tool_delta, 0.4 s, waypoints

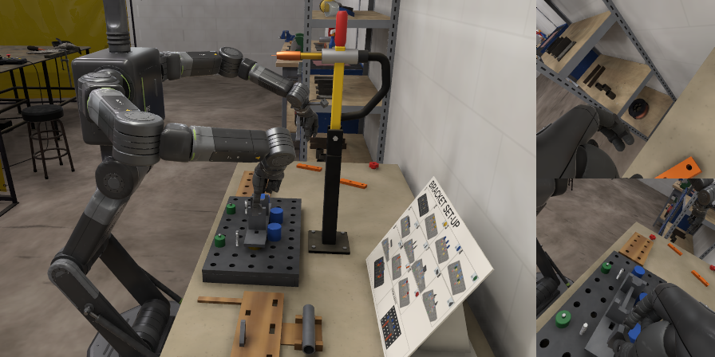R -32 517 1072, -22 98 0, 2 0 100, 0, tips 15 38 124, 16 57 125, 7 45 63, -10 43 56, -22 42 51. L 175 567 1807, 0 100 2, -44 2 -90, 36, tips 15 -21 124, 24 -72 126, 6 -72 125, -10 -40 66, -21 -39 60. Base. Camera 670, 0 39 92, 100 0 0

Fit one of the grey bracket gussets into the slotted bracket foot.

R501565481513500447501t502513495i502487495m500500500r500500500l501499500 L500500500500500500499t500500501i500500500m500500500r500500500l500500500
